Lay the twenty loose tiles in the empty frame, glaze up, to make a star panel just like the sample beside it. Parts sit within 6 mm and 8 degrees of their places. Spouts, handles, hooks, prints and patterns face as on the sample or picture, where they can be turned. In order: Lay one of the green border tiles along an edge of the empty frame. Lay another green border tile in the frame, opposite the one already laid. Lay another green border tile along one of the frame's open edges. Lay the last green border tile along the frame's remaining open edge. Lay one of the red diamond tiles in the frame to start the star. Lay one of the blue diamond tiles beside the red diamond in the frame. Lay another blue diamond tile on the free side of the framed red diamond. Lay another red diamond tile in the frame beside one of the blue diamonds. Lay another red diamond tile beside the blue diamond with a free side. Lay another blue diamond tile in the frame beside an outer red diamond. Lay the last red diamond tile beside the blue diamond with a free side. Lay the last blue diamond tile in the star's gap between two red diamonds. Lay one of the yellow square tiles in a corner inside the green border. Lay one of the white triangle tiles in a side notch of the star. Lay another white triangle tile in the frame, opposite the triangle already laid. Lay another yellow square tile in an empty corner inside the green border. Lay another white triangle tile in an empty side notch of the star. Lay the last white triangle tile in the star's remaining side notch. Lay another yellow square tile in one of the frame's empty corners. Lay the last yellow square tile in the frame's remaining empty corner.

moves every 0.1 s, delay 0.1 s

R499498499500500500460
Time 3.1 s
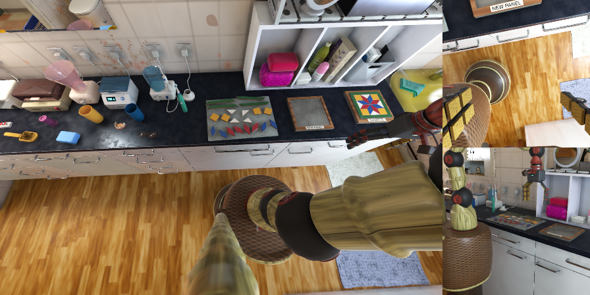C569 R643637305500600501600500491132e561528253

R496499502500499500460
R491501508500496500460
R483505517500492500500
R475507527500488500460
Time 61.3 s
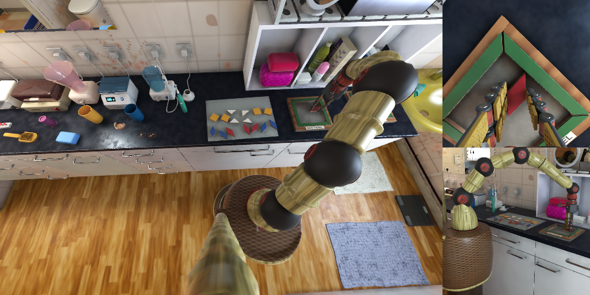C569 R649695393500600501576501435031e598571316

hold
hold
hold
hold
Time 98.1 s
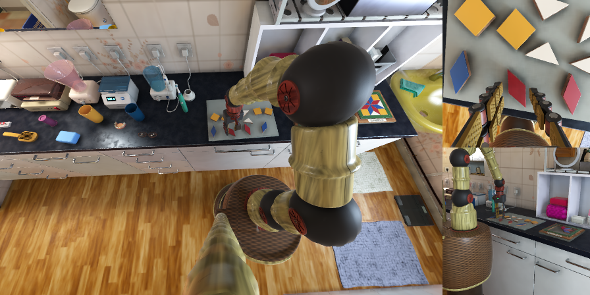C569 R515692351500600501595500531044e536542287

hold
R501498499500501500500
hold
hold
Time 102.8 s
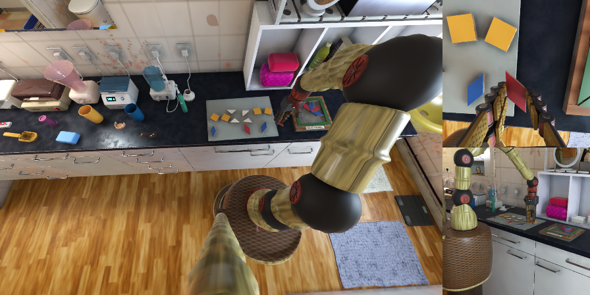C569 R588687366498600501598501518031e564544293

R561499511500503499500
R561500511500503499500
R561502511500503498500
R560502511500503498500
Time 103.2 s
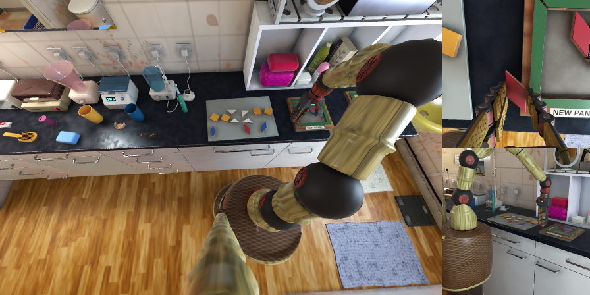C569 R613687370498600500599502513031e576548298

R558503510501503499500
R556503510501503499500
R548504508500503499500
R538502507
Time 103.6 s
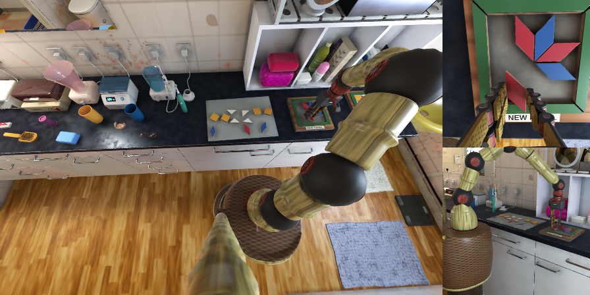C569 R635689375499600501600501509031e588556303

R524501504
R513500502501501499500
hold
R500499499
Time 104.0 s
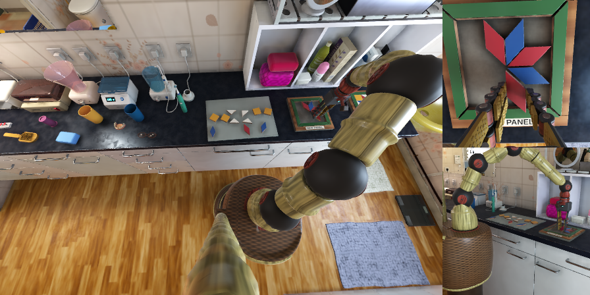C569 R645690377499600501600501507031e594560306

hold
hold
hold
hold
R498497499
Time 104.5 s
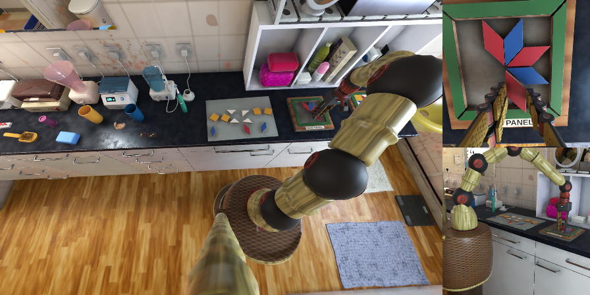C569 R645690377499600501600501507031e594561306

hold
hold
R498498499
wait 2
R499499499
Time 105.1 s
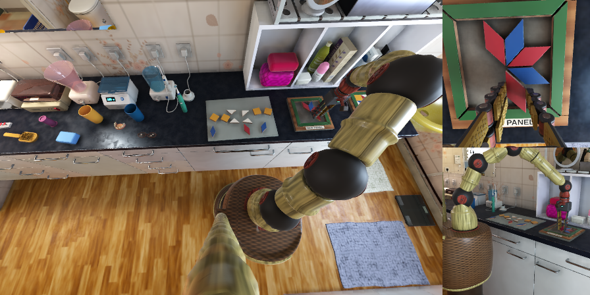C569 R644690377499600501600501507031e594560306

R499502500
R499504500
R499504499
R499503499
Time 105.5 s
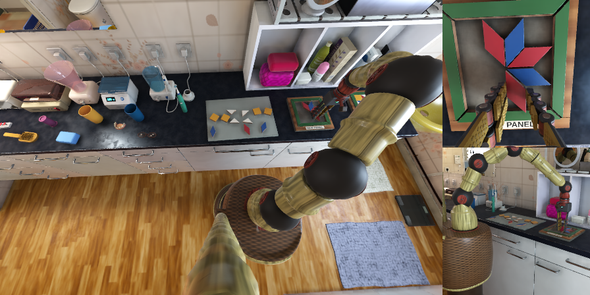C569 R644692377499600501600501507031e594561307

R499504499
R499504499
R499503499
R499501499
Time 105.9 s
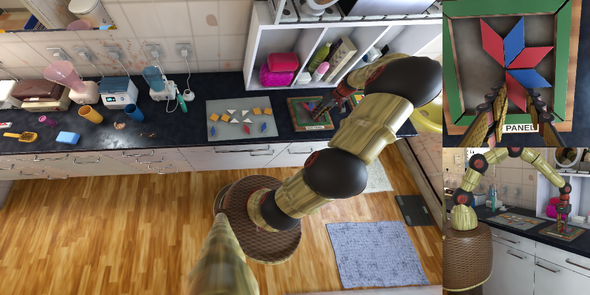C569 R644694377499600501600501507031e595562307

hold
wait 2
R499499499500500499510
R499499499500500499504
hold
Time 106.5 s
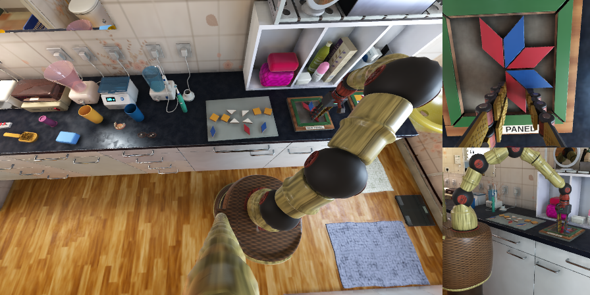C569 R645695377500600501600500507031e595562307

hold
hold
hold
hold
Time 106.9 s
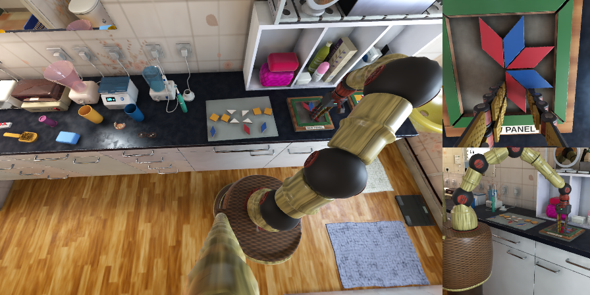C569 R644695377500600501600500507035e595562307

R499494499
R497490499500500500509
R491486497500502500500
R482485495500505500500
R468486492500509500500
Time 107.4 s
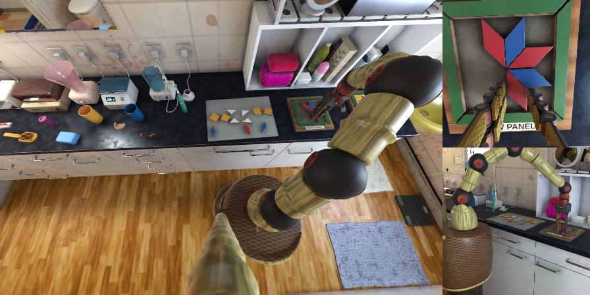C569 R643692377500600501600500506035e593561306

R455489490500512500500
R446493488500514500500
R442495488500516501500
R441497487500517501500
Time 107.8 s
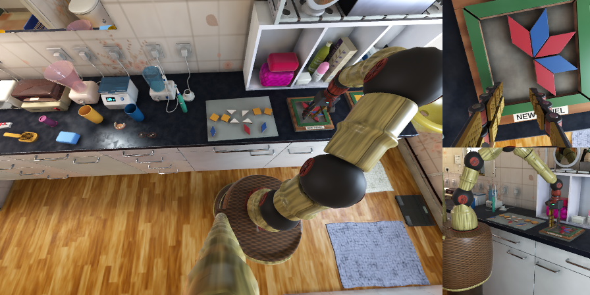C569 R628688373501600501600499491044e584553302

R441499487500517501500
R441499487499517501500
R441500486499517501500
R441501487500516501500
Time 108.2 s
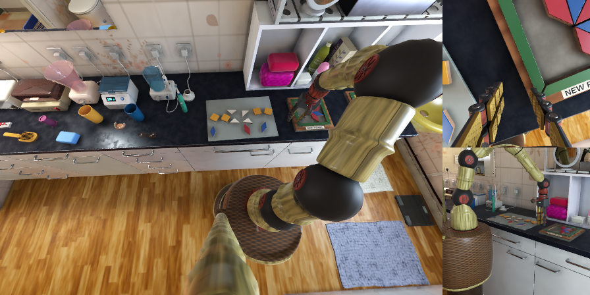C569 R605688368500600501595500468044e573547297

R441503486500516501500
R443504487500516501500
R446504488500516501500
R453504490500514501500
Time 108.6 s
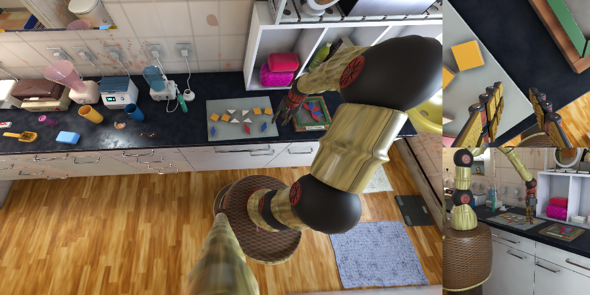C569 R582689363501600501585500447044e563544293

R462503492500511501500
R475502494500507501500
R487502496500504501500
R496500498
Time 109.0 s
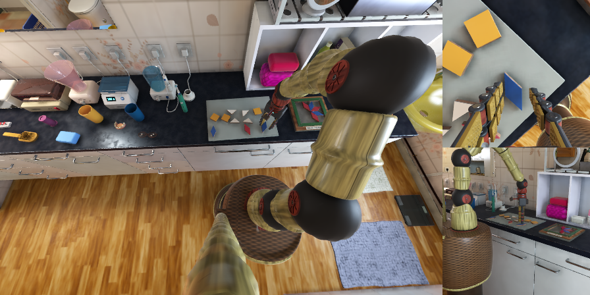C569 R566691360501600501575500434044e556543291

R500499499
hold
hold
hold
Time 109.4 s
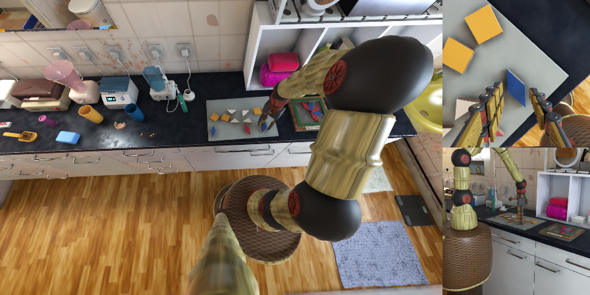C569 R564692359500600501574500433044e556543291

hold
R502499499
hold
hold
hold
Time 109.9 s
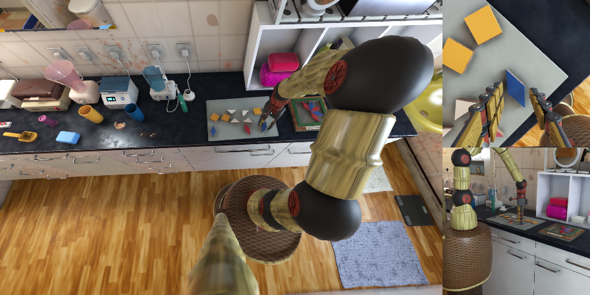C569 R565692360500600501575500433044e556543291

R501502499
R501505499
R500507499
R500507499
R500505499
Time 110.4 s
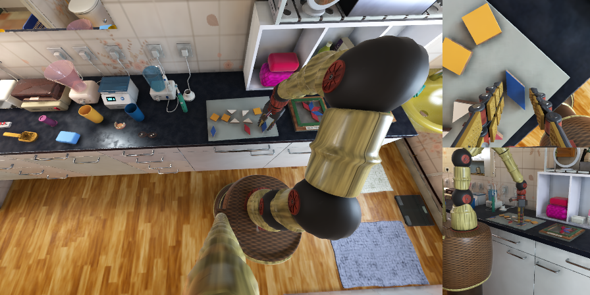C569 R565694360500600500574500433044e556544293

R501502499
hold
R501499499500500501484
hold
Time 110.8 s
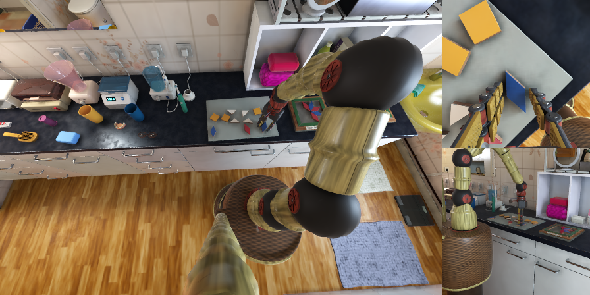C569 R565696359500600500574500433044e556545294

hold
hold
hold
hold
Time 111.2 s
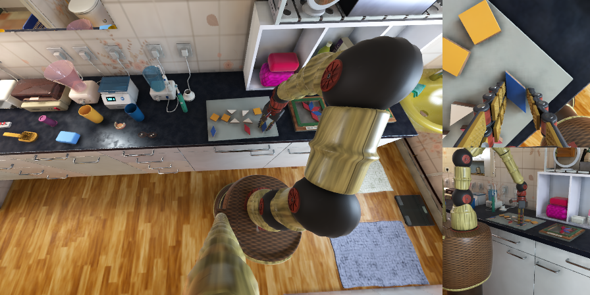C569 R565696360499600500574501433031e557545294

hold
hold
R501493499
R502487499
R507482500
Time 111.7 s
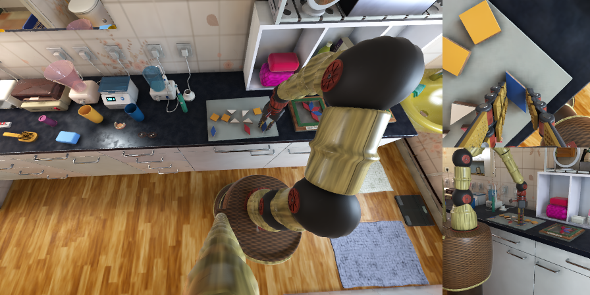C569 R565695359499600500574501433031e557544293

R515481501
R528483505
R540487509
R548492511
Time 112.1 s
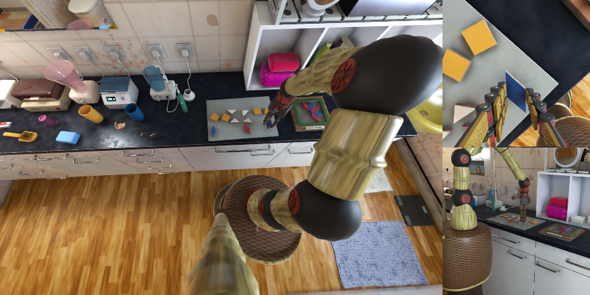C569 R573688362499600501575501433031e559542291

R552495511500500499500
R553497510
R553497510
R552499511
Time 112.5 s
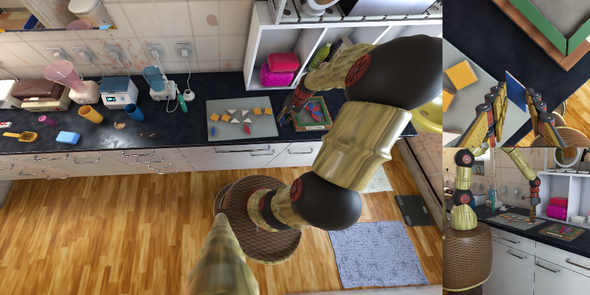C569 R593687366499600500575501433031e566544294

R552500512500499499500
R552502512
R552502511
R550502510
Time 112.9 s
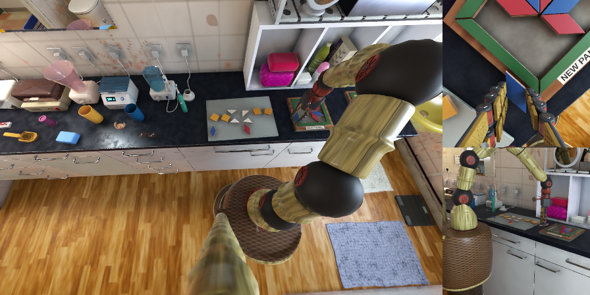C569 R613688371499600500575501434031e576549299

R548502510
R541502509
R532503507501499499500
R520502505
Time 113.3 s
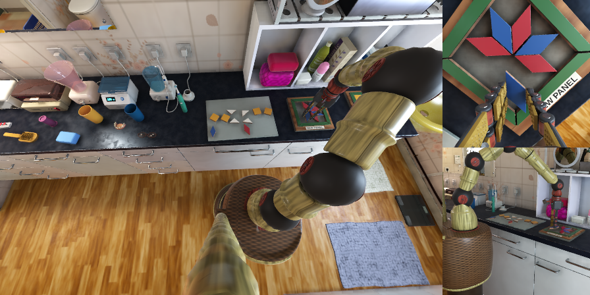C569 R631689375499600500575501434031e586555304

R511500502
R504499500
hold
hold
